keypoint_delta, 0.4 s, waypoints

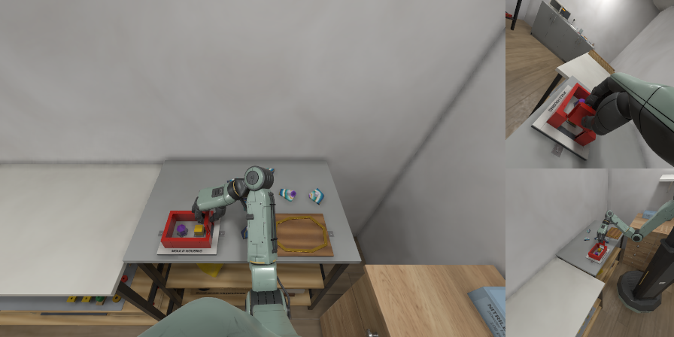R -159 661 412, -26 96 4, -96 -26 -4, 10, tips 19 41 148, 31 70 150, 8 70 149, -13 52 67. Base. Head 56 45. Camera 778, 0 71 71, 100 0 0

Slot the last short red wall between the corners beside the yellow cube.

R500505499491497500510502501t502517495i499493498m500493497r500500500
